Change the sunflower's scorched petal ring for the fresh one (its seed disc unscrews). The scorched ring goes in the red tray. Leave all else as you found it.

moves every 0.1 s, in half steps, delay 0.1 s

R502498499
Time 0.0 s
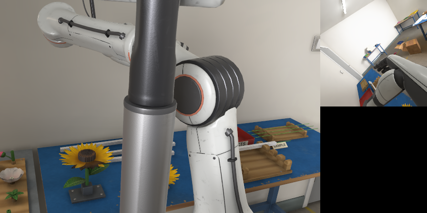C521 R496544476540528587590505457136t521485675i530648677m506649678r482650673l460647646e518541366

B502497500
B508489500
B515478500
B523467500
B528459500
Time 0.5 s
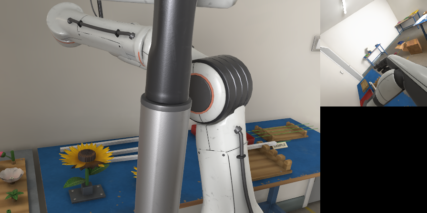C521 R505544482540528587590504457136t521484675i530648677m506649678r482650673l460647646e526541373

B533453500
B535450500
B535449500
B534451500
B532454500
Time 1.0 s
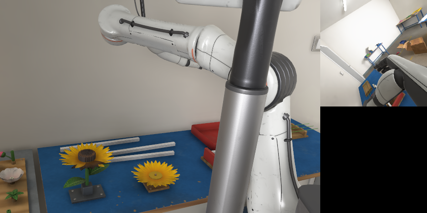C521 R531544502540528587590504457136t521484675i530648677m506649678r482650673l460647646e552541392

B527461500
B521469500
B514479500
B507490500
hold
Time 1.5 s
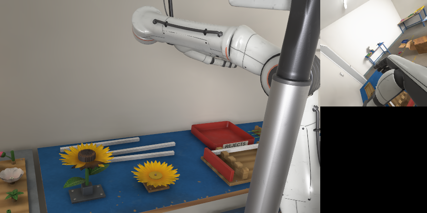C521 R546544513540528587590505457136t521484675i530648677m506649678r482650673l460647646e567541402

hold
hold
hold
hold
hold
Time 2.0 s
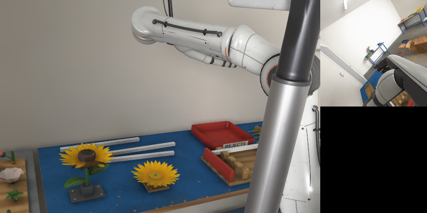C521 R545544512540528587590504457136t521484675i530648677m506649678r482650673l460647646e567541402

Ri501500500m501500500r500482502l500495503
Ri503500500m502500500r500445491l503462510
Rm503500500r502414454l509421491
Ri503501500r504429429l510416450
Rr502468438l505450434
Rr501494470l501488450
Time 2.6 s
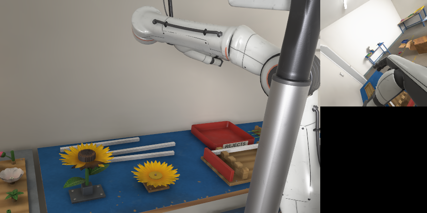C521 R545544512540528587590504457136t521484675i534649677m509649678r485557616l470556619e567541403

Rr501500493l500501483
Rt500501500i500499500m500499500r501500494l501502493
R484508504496488484500t500506502i500493501m500493500l501501497
R460522513488474464500t500512501i500489500m500488500
R445530513485466451500t500515501i500493499m500488500r500500498
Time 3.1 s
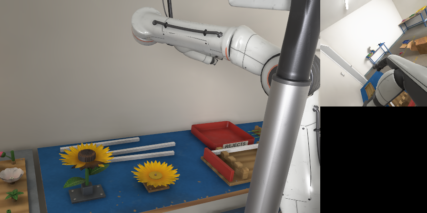C521 R543545513537527589593496463133t521488676i533639680m509645678r486557595l470555585e567540401

R442530510486462449500t500512500m500488500
R443528507487458452500t500510500i500494499m500488500
R441528504487456452500t500512500i500489500m500488500
R440528500487454453500t500511500i500488500m500488500
R441530496488452456500t500503500i500490500m500495500
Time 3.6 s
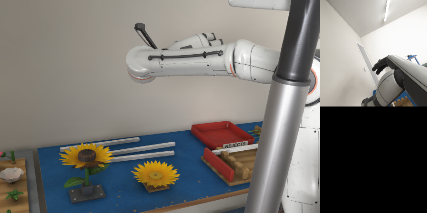C521 R525554517515527595586449501096t522509677i534627678m509625678r486557594l470555585e574538395

R440530492488448456500t500503500i500495500m500496500
R437530489488448458500t500501500i500499500m500499500
R434530484487446460500t500511499i500497500m500494499r500500498l500501498
R434532482489446462500t500501500i500499500m500499500r499500500l501500500
R436534476489444462500l500500501
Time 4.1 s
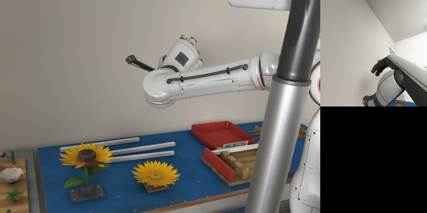C521 R506563514483538591549423541080t522517676i533619678m509617677r486557593l470556584e587538385

R433534471486444464500t500496500r500500501
R434532467486444464500
R433534463486444464500
R436534460486446464500l501500500
R436534458486444464500
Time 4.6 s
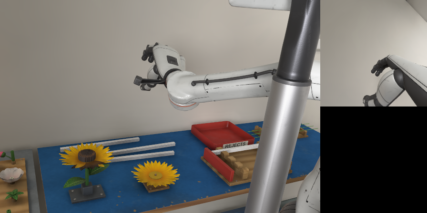C521 R485575505459559570494422562084t522514676i534619678m509619678r486557594l469556585e596539377

R439534456484444463500
R441534455484446463500
R444532453486448464500
R447530454488450464500
R448526452488450466500
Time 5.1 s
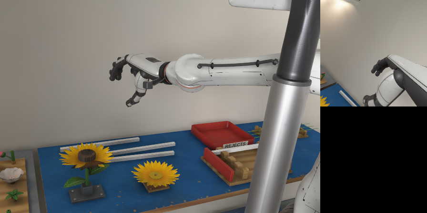C521 R469587492457582538439443554084t522514676i534619678m509619678r486557594l470556585e590538381

R450530453488450466500
R454534454488452466500
R455538456488452466500
R455542456490450467500
R457548457492450467500
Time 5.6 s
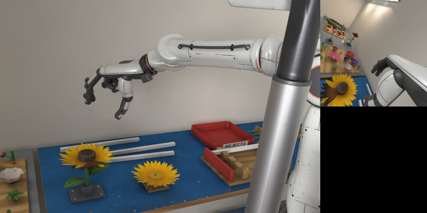C521 R456598478477596513406474522084t522514676i534619678m509619678r486557594l470556585e575538396

R461554459491458469500
R464562462490466473500
R474562471490478481500
R486556482492490490500
R496536493495496497500
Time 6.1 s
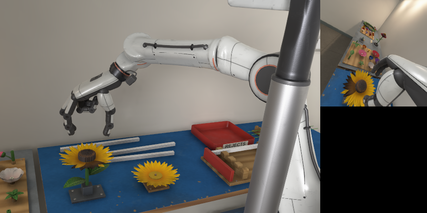C521 R448615467499600502400499493084t522514676i534619678m509619678r486557594l470556585e560544408

R501518496
R502506499
hold
hold
hold
hold
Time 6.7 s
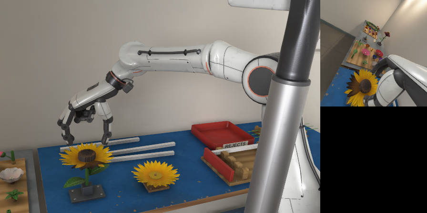C521 R448619467500600500400500491084t522514676i534619678m509619678r486557594l470556585e559544409

hold
R502496499
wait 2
R502498499
hold
R503502497t500504500i500496500m500496500
R503514495t500506500i500495500m500495500
R502526492i500495500m500495500
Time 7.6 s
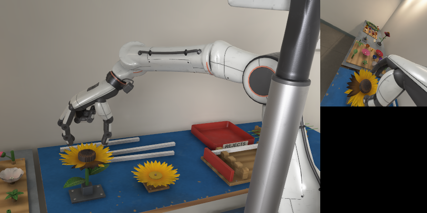C521 R448620466500600500400500492078t522517676i533616678m509616678r486557594l470556585e560544408

R502530492t500505500i500495500m500495500
R503528495t500504500i500495500m500495500
R503522497t500504500i500495500m500495500
R502518499t499504500i500495500m500495500
R502512499t499504500i500495500m500495500
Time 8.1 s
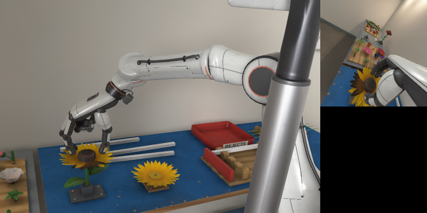C521 R448627465500600500400500491064t522523676i533608678m509608678r486557594l470556585e559544408

R502506499t500504500i500495500m500495500
Rt500504500i500495500m500495500
Rt500504500i500495500m500495500
Rt500504500i500495500m500495500
Rt500504500i500495500m501500500
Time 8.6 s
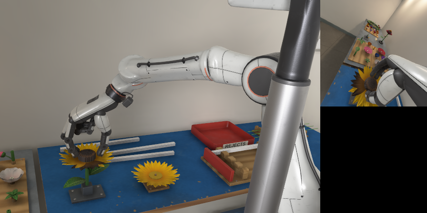C521 R448628465500600500400500492051t521529677i533601678m509602678r486557594l470556585e559544408

Rt500504500i500495500
Rt500504500i500499500
Rt500504500
R502500499500490500500t500504500i500500499
R502500499500458500500t500499500
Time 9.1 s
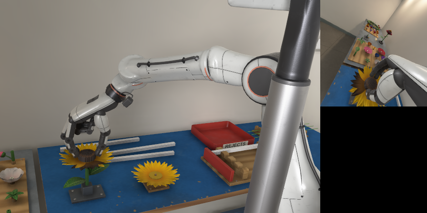C521 R448628465500600500401500489046t522534677i534600678m509603678r486557594l470556585e559544409

R502500500500428500500t500508498i499493498m499494498r500500499l500500499
R501500502500418500500t501521495i499487498m499488497r500500496l500500496
R502500500499416498500t502534490i498482496m499483495l501500496
R502500500499418498500i498484496m500485495r500500496l501501496
R501502502499426498500t501529492i498487497m500488496r500500496l501501496
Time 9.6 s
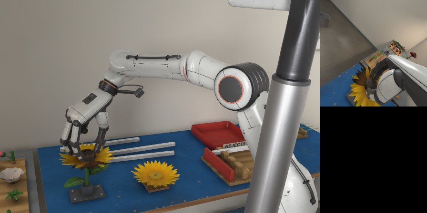C521 R449628465499600501433500425037t523538676i534595677m509598677r486557590l470556581e544556424

R500504500498456500500t500521494i499490498m500491497r500500496
Rt500517495i499492498m500491497r500501496l500501497
R500508498498498500500t500518495i499491498m500490497r500501496l500501497
hold
Rt501519495r499501498
